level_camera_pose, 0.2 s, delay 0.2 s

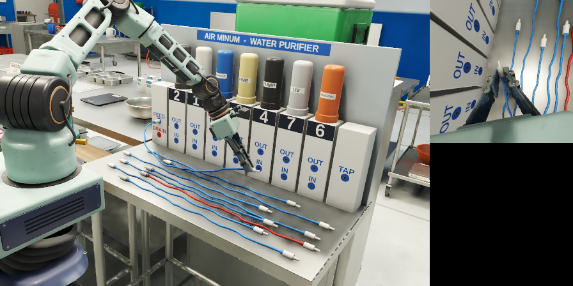R 127 482 1073, 51 86 -5, -22 7 -97, 13. Base. Camera 563, 2 36 93, 100 -5 0
R532620518551586495478507403013 B500500500

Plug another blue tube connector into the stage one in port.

R517603522551586508509504400000
